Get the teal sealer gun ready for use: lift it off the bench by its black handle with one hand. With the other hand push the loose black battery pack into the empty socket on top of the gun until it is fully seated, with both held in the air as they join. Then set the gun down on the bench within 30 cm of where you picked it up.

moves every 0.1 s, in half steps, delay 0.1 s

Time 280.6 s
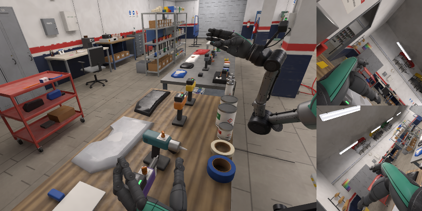C529 R552517413401485501505474596096t515488623i521606624m504606625r487607622l472604602e618612409 L496563305481486597595522521096t515512623i521394624m504394625r487393622l472396602e585630232

hold
R502492499e484504477 L500492500
R503478500e458502439 L502478499e502484509
R503460500e443488412 L502460499e503470513
R502450499e444472406 L502450499e501460514
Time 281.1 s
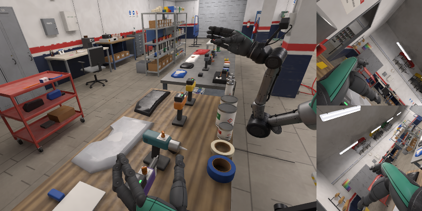C529 R552514413401485501505474596096t515488623i521606624m504606625r487607622l472604602e614612403 L496559305481486597595522521096t515512623i521394624m504394625r487393622l472396602e585629233

R502446499e449458410 L502446499e500454513
R500450500e457456413 L500450500e502456512
R498460501e471460415 L498460501e506458508
R497476503e483470416 L498478501e513464503
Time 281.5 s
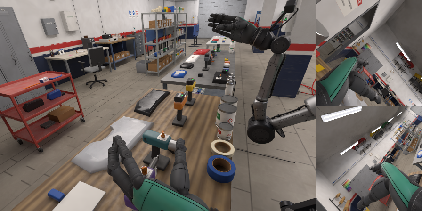C529 R552503413401485501505474596096t515488623i521606624m504606625r487607622l472604602e602604385 L496548305482486597595522521096t515512623i521394624m504394625r487393622l472396602e585620236

R498494501e488486435 Le511482501
hold
hold
hold
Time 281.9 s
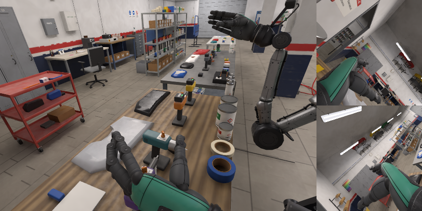C529 R552502413401486501505474596096t515488623i521606624m504606625r487607622l472604602e600600373 L496547305482487597595521521096t515512623i521394624m504394625r487393622l472396602e587615236

hold
R497508503504498499500t500505501i500495501m500495500r500495500l500497502e513510513
R494520502510494497500e533524527
R489540506518490493500i500495501m500495500r500495500l500497502e567542553
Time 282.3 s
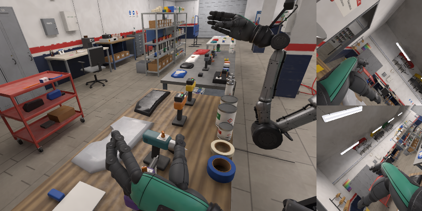C529 R551502413401486501504473596096t515489623i521604625m504605625r487605622l472604603e600601374 L496547305482486597595522521096t515512623i521394624m504394625r487393622l472396602e586616236

R486556509524484488500t500504501m500499500r500497500l500497501e591548560
R482568512527482486500t500509502i500496501m500499500l500498501e602546551
R480572511530480486500t500501500i500499500m500498500e601538541
R478574508533480486500
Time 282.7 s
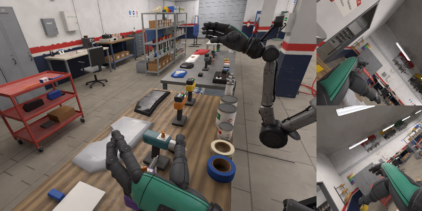C529 R548515415401495488491456589087t515498625i521598626m504601625r488600622l472600605e617610384 L496547305482486597595522521096t515512623i521394624m504394625r487393622l472396602e586616236

R478574508533480486500m500499500
R479572509530480486500
R480574511530480486500i500501500
R479574509530478486500
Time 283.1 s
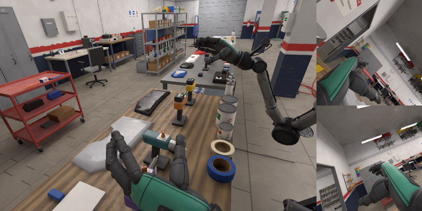C529 R543531416404510475474439575089t515495624i521599626m504599625r488600622l472599605e637614393 L496547305482486597595522521096t515512623i521394624m504394625r487393622l472396602e586616236

R479574509530478486500
R478574508530480486500
R478574508531480487500
R477572506531480485500
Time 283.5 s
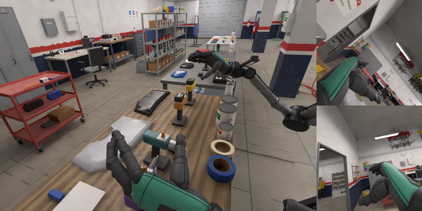C529 R539547418410526465458428555090t515495624i521600626m504599625r488600622l472599605e656607406 L496547305482486597595522521096t515512623i521394624m504394625r487393622l472396602e586616236

R476572509531480485500
R478572511530480486500
R478572511530480486500
R478572505531480487500
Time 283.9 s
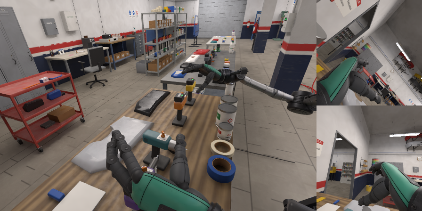C529 R535563420419543461444424532090t515495624i521600626m504599625r488600622l472599605e664593418 L496547305482486597595522521096t515512623i521394624m504394625r487393622l472396602e586616236

R478570505531480487500
R478572505531480487500
R478572508533480486500
R478572508533480486500
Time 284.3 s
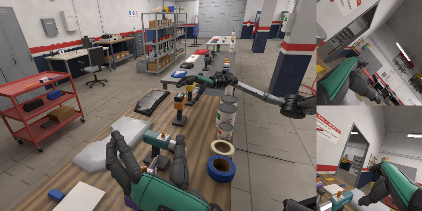C529 R530579421429559462434425507090t515495624i521600626m504599625r488600622l472599605e656597416 L496547305481486597595522521096t515512623i521394624m504394625r487393622l472396602e586616236

R478572508533480486500
R479572507531482485500
R478572505531482485500
R477572506530482486500 L500500500
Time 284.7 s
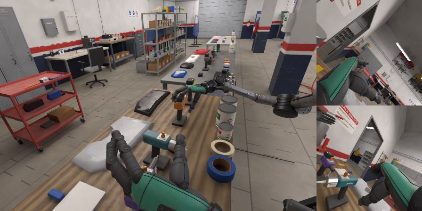C529 R526595423441574468427434481090t515495624i521600626m504599625r488600622l472599605e648596417 L496547305481486597595522521096t515512623i521394624m504394625r487393622l472396602e586616236

R477574506531480487500
R477574506533482486500
R478574505533482486500
R478574505533482486500
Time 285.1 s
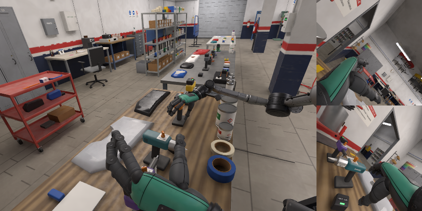C529 R521611424453586478426449457090t515495624i521600626m504599625r488600622l472599605e638595417 L496547305481486597595522521096t515512623i521394624m504394625r487393622l472396602e586616236

R477574503530480486500
R478570505530482486500
R480564504527484488500
R484548503522488492500
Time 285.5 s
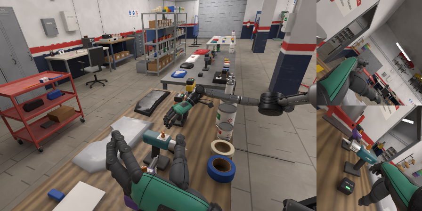C529 R518625426463592490428465440090t515495624i521600626m504599625r488600622l472599605e628592415 L496547305481486597595522521096t515512623i521394624m504394625r487393622l472396602e586616236

R490532503515492496500
R497514503507496496500
R500504500
hold
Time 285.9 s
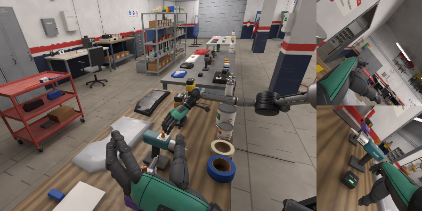C529 R516633426468595498431476432090t515495624i521600626m504599625r488600622l472599605e622591414 L496547305482486597595522521096t515512623i521394624m504394625r487393622l472396602e586616236

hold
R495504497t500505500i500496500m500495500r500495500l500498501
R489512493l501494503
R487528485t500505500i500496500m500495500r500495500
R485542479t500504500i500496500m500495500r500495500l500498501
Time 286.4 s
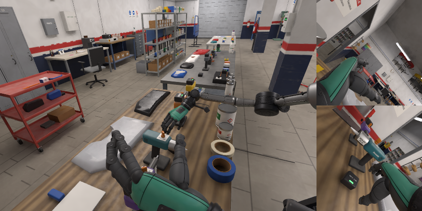C529 R515634426468595498431476432082t515498624i521596626m504596625r488596622l472597606e621591413 L496547305482486597595522521096t515512623i521394624m504394625r487393622l472396602e586616236

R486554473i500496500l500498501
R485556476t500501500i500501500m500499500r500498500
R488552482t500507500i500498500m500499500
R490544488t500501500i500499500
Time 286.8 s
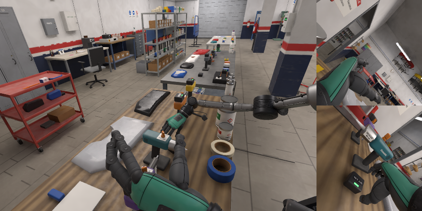C529 R512644421469595498431476432075t515502624i521593626m504591625r488591622l473593608e617593408 L496547305482486597595522521096t515512623i521394624m504394625r487393622l472396602e586616236

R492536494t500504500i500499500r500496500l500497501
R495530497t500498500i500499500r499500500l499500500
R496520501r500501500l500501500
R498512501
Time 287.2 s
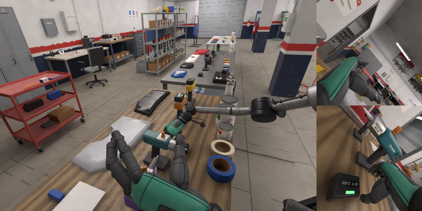C529 R510652419469595498431476432072t515505624i521592626m504591625r487589622l472591609e613594405 L496547305482486597595522521096t515512623i521394624m504394625r487393622l472396602e586616236

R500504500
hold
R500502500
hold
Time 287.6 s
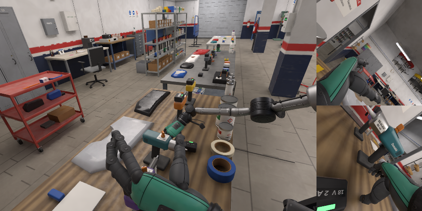C529 R510654419468595499431476432073t515503624i521591626m504591625r488591622l473592608e612594404 L496547305482486597595522521096t515512623i521394624m504394625r487393622l472396602e586616236

hold
R497482500
R496462501
R500440500503498500500e522492526
R512436498506494498500
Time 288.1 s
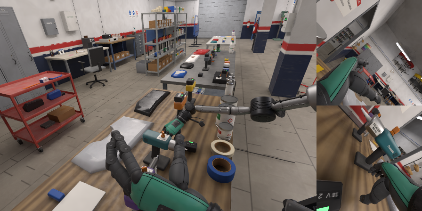C529 R509649419468595499431476432073t515503624i521591626m504591625r488591622l473592608e613593405 L496547305482486597595522521096t515512623i521394624m504394625r487393622l472396602e586616236

R526448494512488493500
R536468491517482489500
R544484490521478485500
R545490492523474484500
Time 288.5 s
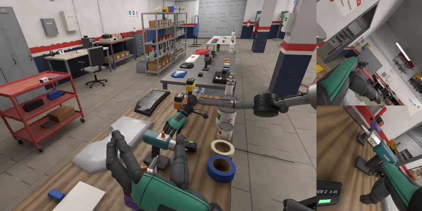C529 R515640418473596506437487423073t515503624i521591626m504591625r488591622l473592608e619592411 L496547305482486597595522521096t515512623i521394624m504394625r487393622l472396602e586616236

R546496490524474482500
R547496487524474482500
R548496489524476482500
R545498492523476484500
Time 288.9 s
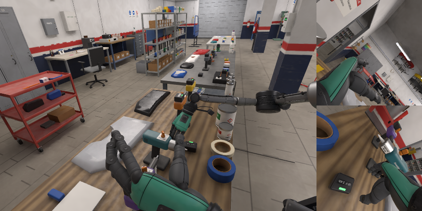C529 R525639417483597519452509413073t515503624i521591626m504591625r488591622l473592608e623590415 L496547305482486597595522521096t515512623i521394624m504394625r487393622l472396602e586616236

R536512494520480486500
R527526498515484490500
R514540501508490494500
R504546505503496497500
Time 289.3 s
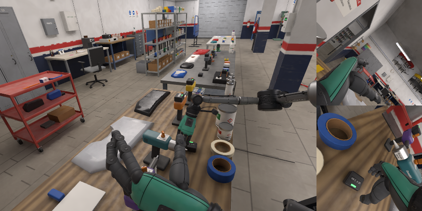C529 R532642416488595530465524410073t515503624i521591626m504591625r488591622l473592608e625589417 L496547305482486597595522521096t515512623i521394624m504394625r487393622l472396602e586616236

R499546506
R499538506
R498526504
R498516501
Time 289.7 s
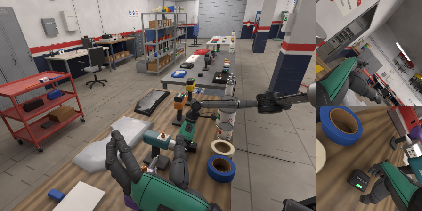C529 R532650417488594531466525409073t515503624i521591626m504591625r488591622l473592608e624591415 L496547305482486597595522521096t515512623i521394624m504394625r487393622l472396602e586616236

hold
R500502500
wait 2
R503500500t500505500i500496500m500495500r500495500l500495501
R504502499l500495501
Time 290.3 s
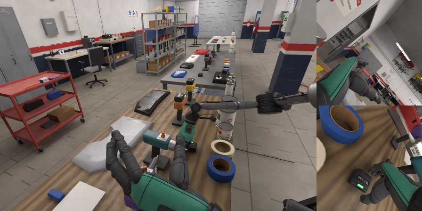C529 R532652418488594531466525409073t515503624i521591626m504591625r488591622l473592608e624591414 L496547305482486597595522521096t515512623i521394624m504394625r487393622l472396602e586616236

R504502499t500505500m500495500r500495500l500496500
Rt500504500i500496500m500496500r500496500
hold
Ri500500499m500499500l499503498
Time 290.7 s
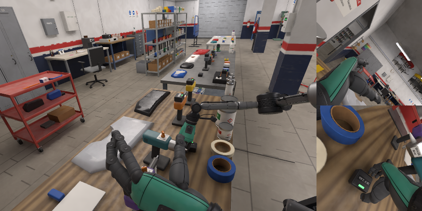C529 R532653417488594531466525409064t515507624i521587626m504585625r488586622l474583611e625592414 L496547305482486597595522521096t515512623i521394624m504394625r487393622l472396602e586616236

Rt500510500i500497500m500498500r500496500l499499498
Rt501520498i500492500m500495499r500496500
R500500500t502531494i500485499m500492498
Rt503529493i500485498m500492498l499501499
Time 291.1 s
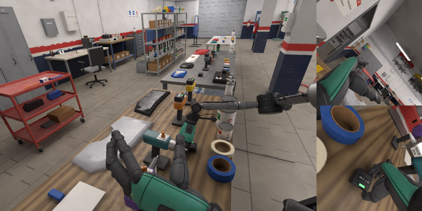C529 R532653418488594531466525410051t515516624i521582625m504582625r488581622l473581610e625592414 L496547305482486597595522521096t515512623i521394624m504394625r487393622l472396602e586616236

R500498500t503531491i499479497m500487498r500498500l499500500
R502490499i499477496r500494500l500494500
R502476499t503530491i499475495r500493500l500493500
R500452500i498473495m501495500r500494500
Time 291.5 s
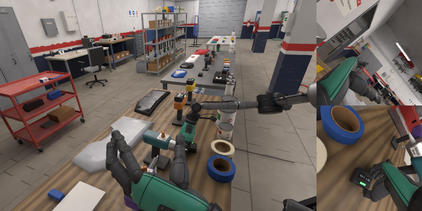C529 R532652418488595530466525409043t515521624i522584626m503574624r488578622l472580609e625591415 L496547305482486597595522521096t515512623i521394624m504394625r487393622l472396602e586616236

R497426500500502500500m501498500
R494406499500506500500
R493394498500510500500
R492388496500514500500
